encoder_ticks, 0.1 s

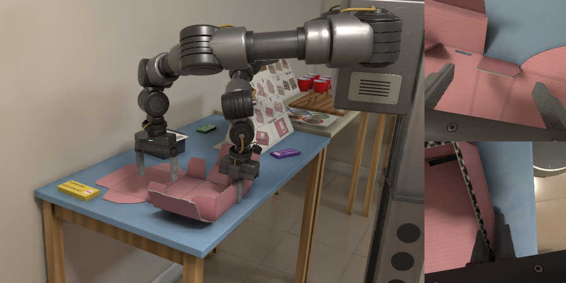R joints 73 -15 -118 81 -65 -13 113, 370 71 18, 0 0 -100, -97 26 0, 3. L joints 85 11 -113 62 -69 9 39, 589 168 102, -8 2 -100, 96 -25 -8, 100. Torso joints 840. Base. Camera 203 1336 629, 18 -93 -33, -98 -21 5
2873,1877,711,2973,1307,1895,3328,3,3011,2170,757,2759,1258,2153,2491,100,840,0,0,2048

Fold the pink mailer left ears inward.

2863,1874,705,2951,1316,1900,3310,4,2980,2159,745,2720,1281,2150,2471,100,840,0,0,2048
